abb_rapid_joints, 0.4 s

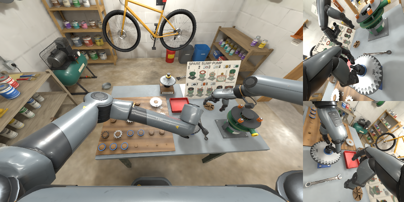R joints 58 100 -78 112 123 -36 -46, 504 -357 208, 0 -1 -100, 61 80 -1, 50, tips 16 1 124, 28 91 125, 6 44 75, -13 40 66. L joints 70 10 -91 94 26 -63 66, 450 -233 153, 14 7 -99, -68 73 -5, 7, tips 18 -29 106, 25 -61 107, 6 -44 68, -13 -41 60. Torso joints 796. Base. Head 0 50. Camera 127 0 706, 64 0 -77, 0 -100 0
T_ROB_R: MoveAbsJ [58.4,100.1,-77.5,112.3,123.2,-36.0,-46.2], vmax, fine, tool0;
T_ROB_R: g_MoveTo 49.9;
T_ROB_R: Set_thumb [16.4,1.2,123.9];
T_ROB_R: Set_index [27.6,91.2,125.1];
T_ROB_R: Set_middle [5.6,44.0,74.7];
T_ROB_R: Set_ring [-13.1,40.3,66.4];
T_ROB_L: MoveAbsJ [69.7,10.2,-91.0,93.8,25.6,-63.0,66.4], vmax, fine, tool0;
T_ROB_L: g_MoveTo 7.2;
T_ROB_L: Set_thumb [17.8,-29.0,106.4];
T_ROB_L: Set_index [25.3,-61.5,107.5];
T_ROB_L: Set_middle [5.6,-43.8,67.6];
T_ROB_L: Set_ring [-13.3,-41.1,59.7];
Set_torso [796.2];
Set_base [0.0,0.0,0.0];
Set_head [-0.1,50.4];

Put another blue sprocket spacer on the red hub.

T_ROB_R: MoveAbsJ [58.4,100.1,-77.5,112.3,123.1,-36.0,-46.2], vmax, fine, tool0;
T_ROB_R: g_MoveTo 49.7;
T_ROB_R: Set_thumb [16.6,1.9,123.9];
T_ROB_R: Set_index [27.5,91.4,125.1];
T_ROB_R: Set_middle [5.6,44.0,74.8];
T_ROB_R: Set_ring [-13.2,40.3,66.5];
T_ROB_L: MoveAbsJ [69.7,10.3,-91.0,93.9,25.6,-63.0,66.5], vmax, fine, tool0;
T_ROB_L: g_MoveTo 0.7;
T_ROB_L: Set_thumb [17.2,-33.4,108.1];
T_ROB_L: Set_index [24.1,-55.2,109.0];
T_ROB_L: Set_middle [5.6,-44.2,75.0];
T_ROB_L: Set_ring [-13.4,-39.9,67.1];
Set_head [-0.2,50.4];
